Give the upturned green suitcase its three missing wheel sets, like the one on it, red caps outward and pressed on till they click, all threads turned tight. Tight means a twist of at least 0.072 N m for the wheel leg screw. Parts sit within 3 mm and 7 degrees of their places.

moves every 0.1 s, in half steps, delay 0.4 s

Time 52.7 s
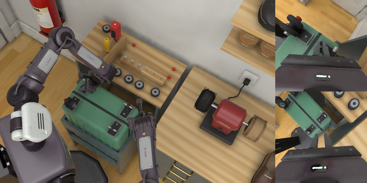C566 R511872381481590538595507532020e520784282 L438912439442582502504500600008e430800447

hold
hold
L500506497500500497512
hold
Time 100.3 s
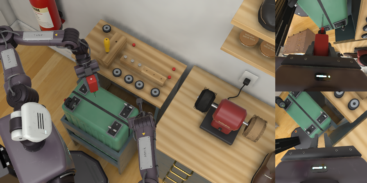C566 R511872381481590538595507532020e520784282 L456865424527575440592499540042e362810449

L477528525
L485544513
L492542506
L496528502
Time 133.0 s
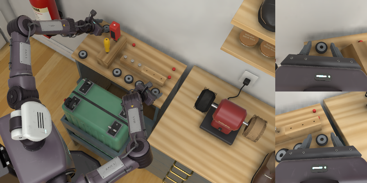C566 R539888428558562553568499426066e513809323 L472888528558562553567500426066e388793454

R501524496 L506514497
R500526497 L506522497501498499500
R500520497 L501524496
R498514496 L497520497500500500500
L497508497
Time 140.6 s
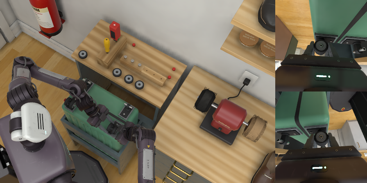C566 R486909377447578534446500416048e519838281 L479909382552579467554500584049e375853439

hold
R501496496 L497496500
R505488494 L493488502
R511472491e508480494 L487472505
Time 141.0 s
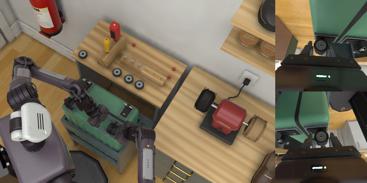C566 R486909378447578534446500416061e519838282 L479909382552578467554500584062e375853439

R515456487 L481456509
R516438485 L481438512
R514422488 L485422508
R508418494 L490418505
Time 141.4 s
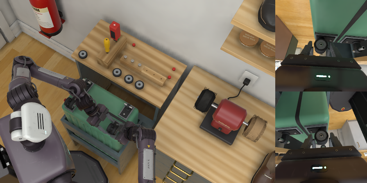C566 R487906377447578534446500416061e519836280 L478906382552578466554500584062e374851441

R504424496 L496426502
R500442497 L499444499
R499468499 L500468497
R499486499 L500486497
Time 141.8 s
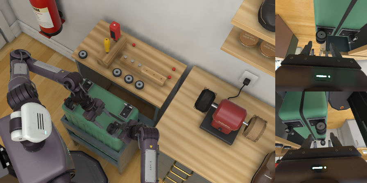C566 R490890375448578534446500416061e521829277 L475890385552578467553500584062e374843445

L499494499
hold
hold
hold
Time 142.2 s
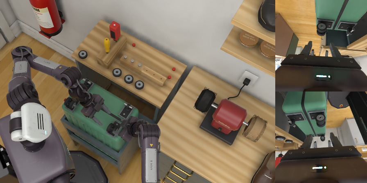C566 R491882375447578534446500416061e522826277 L475882385552579467554500584062e377842447

R499504499 L500504497
R499516499e500512503 L499516499e500516500
R499526499e500524503 L499526499e501528501
R499526499e500528503 L499526499e503530500
R499514499e500516503 L499514499e503520500
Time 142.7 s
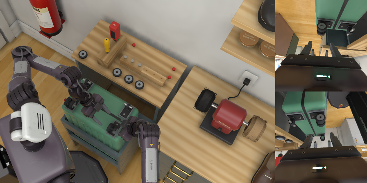C566 R490882375447578534446500416061e522826277 L475882385552578467554500584062e377842447

Le503508500
hold
hold
hold
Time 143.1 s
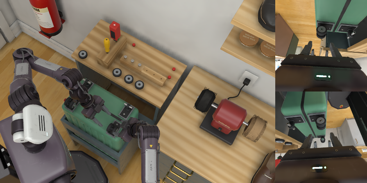C566 R490887375447578534446500416061e522831277 L475888385552578466554500584062e377847447

hold
B500500504
B500500513
B500500524
B500500535
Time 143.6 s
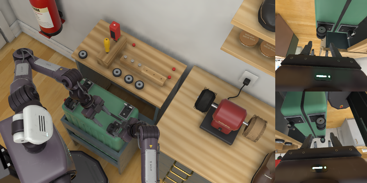C566 R490887375447578534446500416061e522831277 L475888385552578467554500584062e377847447

B500500546
B501500555
B501500562
B500500568
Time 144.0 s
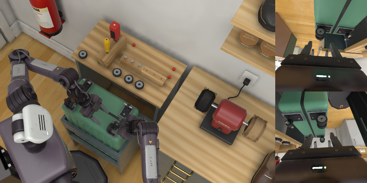C566 R487887380445578530452500412061e525831285 L470888389554579470548500588062e369847445

B500500573
B501500575
B501500576
B500500576
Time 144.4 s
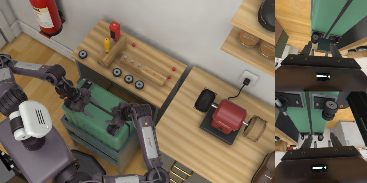C566 R475887394440578519469500405061e530831308 L457888400559579481530500595062e347847436

B500500574
B500500568
B500500562
B501500555
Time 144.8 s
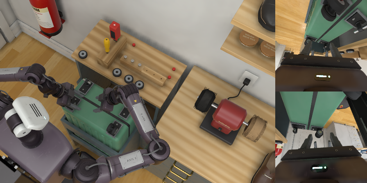C566 R457887409438578505492500400061e531831337 L438888410562578495507500600062e323847419

B501499546
B500500536
B500500526
B500500514
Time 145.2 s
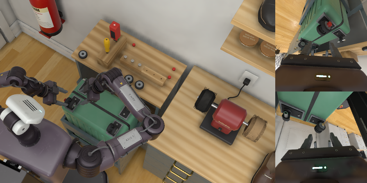C566 R439887417438578493512500401061e526831361 L421887414562578507488500599062e306847401

hold
hold
hold
hold
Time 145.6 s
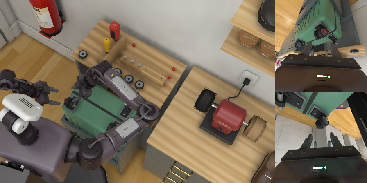C566 R431887419439578487520500402061e522831371 L413888415561578512480500598062e300847392

hold
R516498501510494498505 L513498504510508504504
R537500507524488495500 L530498514522518506500
R569500514541478491500 L554498527539532511500
R596500520557468488500 L574498538556546516500
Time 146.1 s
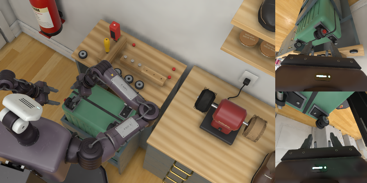C566 R432887419439578488520500402061e522831371 L413888415561578512480500598062e300847392

R613500522567462480500 L591496546566554523500e605526575
R621498524572458474500 L597496548569558528500e608502580
R623496526572456469500 L597496551571560532500e609494570
R623498526568456464500 L596496552569560534500
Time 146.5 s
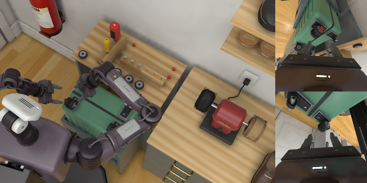C566 R442887422444583499533521408066e530827362 L422887420559579519499478597066e314856402

R623496526566456460500 L594494551570558537500
R623494526566456455500 L596494552568558541500
R621494524563458449500 L596494552566556544500e596464534
R620492526560462446500 L594492551564554545500
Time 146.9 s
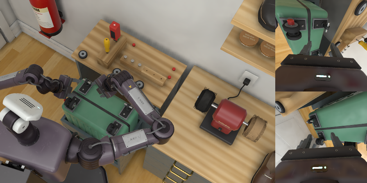C566 R469887428457586529566552445066e539822342 L443887432554577534547439564066e338855417

R613494525556466448500 L593494553564554548500
R600498521547470451500 L590494553562552551500
R573506515535478462500 L580498546554544547500
R544510508521488474500 L567504537543536539500
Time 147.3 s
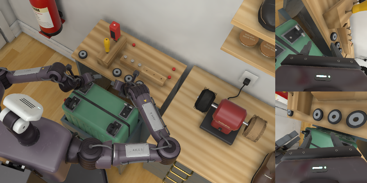C566 R497887434472577558592538494066e541820322 L465886443548572550583444502066e360847425

R519510503512494487500 L542510525528522526500
R500506500 L519512512513512512500
R494502497500500500500 L504510504504506504500
L497504500
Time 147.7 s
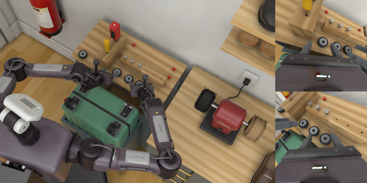C566 R517888438482563575598504520066e540819314 L485886454543564563588487454066e380832427

R497498500
hold
hold
hold
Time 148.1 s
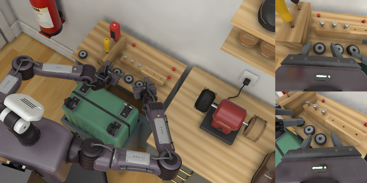C566 R518889438483562577598500522066e540820314 L489889457542562566584501446066e384830426

hold
hold
R496496499 L496498499
R494496500 L494498500
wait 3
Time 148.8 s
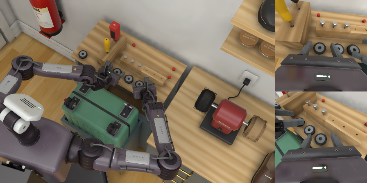C566 R518889438483562577598500522066e540820314 L489889457543562566584500446066e383830426

R497506497 L497506497
R496514499 L496514499
R494524500 L496522499501498499500
R494526500 L496526502
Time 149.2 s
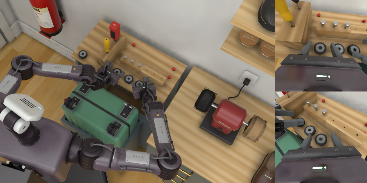C566 R518889439483562577598500522066e540820314 L489889457542562566584500446066e383830426

R494520500 L497520500
R496510499500500500460 L496510499500500500460
R497502497500502500460 L497504497500500500460
R497500497500502500460 L496500499500500500460
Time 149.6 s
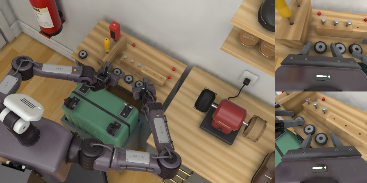C566 R517893439483562577598500522066e540821316 L489893457542562567584500446066e383831426

hold
hold
R499498499501498499460 L499498499500500500460
R499498499501498499490 L499498499500500500490
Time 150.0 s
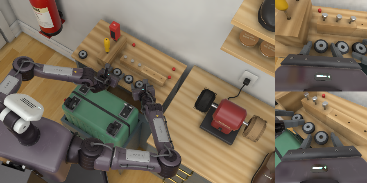C566 R517895439483562577598500521066e540822316 L489895457542561567585500447066e383831426

R499498499500500500490 L497498497501500499490
R499496499500502500490 L497496497501500499490
R499490499 L497490497500500500500
R497480497497502503500 L497480497496498499500
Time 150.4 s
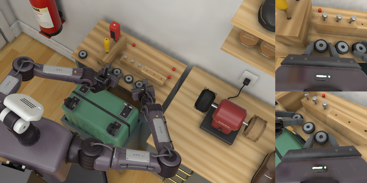C566 R517895439483561577598500522049e540822316 L488895457542562567585500447049e384831426

R495474490492508514500 L500470489486494492500
R494472483487518529500 L502466474470486483500
R493480472479530546500 L504470457449476475500
R493492464469542561500 L507478444432468468500e504546484
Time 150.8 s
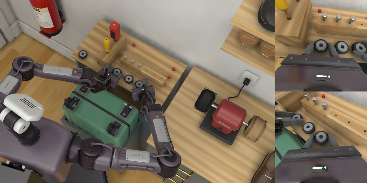C566 R517894439483562577598500521049e540821316 L488894457542562567585500447049e383831426

R491500459462548568500 L509488437422460467500e513546480
R491502459461552570500 L508494435418456471500
R492504458458556567500 L507502433415454477500
R491504457455556564500 L507504433416452482500
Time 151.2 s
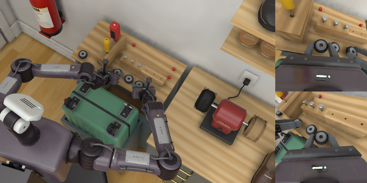C566 R517890434479566572596529501049e540819312 L489888450544573552589473463049e382839424

R491502457453558563500 L507508433415450490500e525508485
R490502455450558560500 L507512433415452495500e516484501
R491502457447558558500 L507518436418454501500e507478507
R491502457447560555500 L505522442422458505500e506484505
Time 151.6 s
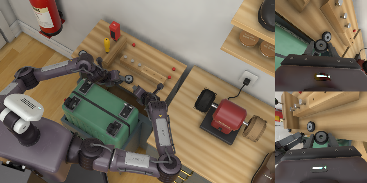C566 R515891425469573561560564453049e540818310 L492887436549585517583448521049e386848419

R490502458444562552500 L501526457441468505500e508500497
R490504458443558548500 L500524473463480504500
R491508465451550539500 L499518486482490502500
R493514472462538527500 L498510496
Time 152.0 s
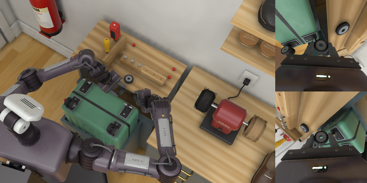C566 R514892416459578547501552415049e540817309 L494891422551584481564478574049e388846419

R495516482477522517500 L497504497
R497514492490510507500
hold
hold
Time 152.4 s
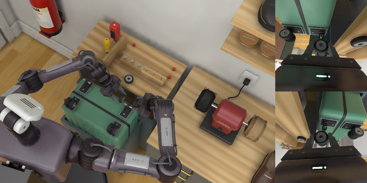C566 R512894408450579535453509412049e540817310 L495896417552579467553500585049e388848417

hold
R499512499 L497510500
R499526499 L497524500
R499542499 L497540500499500499500
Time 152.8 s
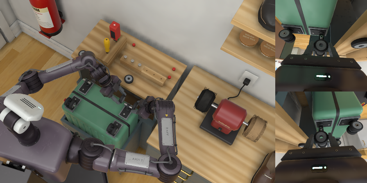C566 R512896406448579533446500416049e540818311 L495896417552579467554500584049e388848417

R497550500 L496548502
R496542499 L496542499499500499500
R493526499 L500528497
R492512500 L501510496
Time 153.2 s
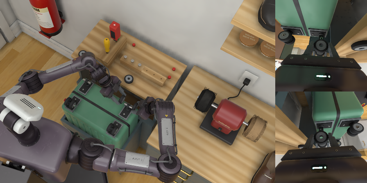C566 R512900406448579533447500415049e540819312 L495900417552579467554500584049e388850416

R493502502500502500500 L503500494
R490498505 L505498494
R486496506 L507498493
R483496509 L511498488
